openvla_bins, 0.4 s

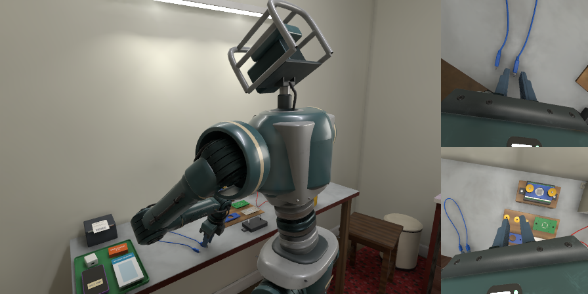R -2 153 1239, -29 85 43, 56 -21 80, 22. L -55 384 993, -28 87 42, 54 -22 81, 22. Base. Camera 629, -4 -97 -23

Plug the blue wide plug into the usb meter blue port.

128 128 128 128 128 128 52 128 135 130 128 128 128 50 128 128 128
